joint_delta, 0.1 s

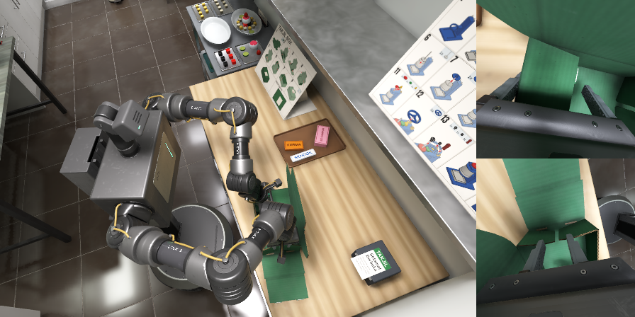R joints 112 25 -120 98 -67 16 63, 546 -223 87, 1 0 -100, -99 -14 -1, 42. L joints 108 -15 -118 93 -69 -10 26, 536 -46 56, 48 7 -88, 14 -99 0, 110. Torso joints 696. Base. Camera 489 -530 1183, -9 53 -84, 100 2 -9

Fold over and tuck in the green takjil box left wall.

R489497494489504500492502 L498499498491503502493500 B500500500
